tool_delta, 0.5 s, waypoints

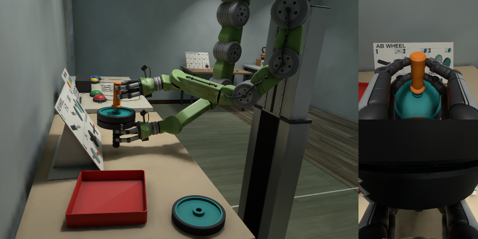R -239 451 1128, -95 12 -28, -28 0 96, 23, tips 19 -19 146, 18 20 146, -18 20 146, -18 -20 146. L -235 262 1130, -96 20 -20, -20 1 98, 22, tips 19 18 146, 18 -20 146, -18 -19 145, -18 18 145. Base. Camera 536, 2 31 95, 100 -7 0

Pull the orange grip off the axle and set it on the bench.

R499500499500500500485t500531483i500455469m500456472r500543474 L563500486500501500485t500469483i500543474m500542474r500461477 B500500500
